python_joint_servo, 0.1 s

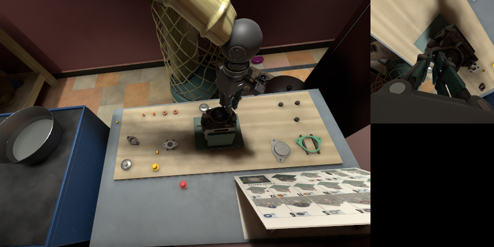R joints 147 56 5 109 111 52 41, 629 -531 179, 0 0 -100, -30 -95 0, 13. Torso joints 743. Camera 785 -843 670, -39 29 -87, 74 67 -10
arm.servo_j([2.564, 0.979, 0.079, 1.905, 1.929, 0.908, 0.719])
arm.gripper.move(0.013)
torso.move(0.743)

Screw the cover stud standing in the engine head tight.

arm.servo_j([2.559, 1.037, 0.123, 1.898, 1.883, 0.962, 0.275])
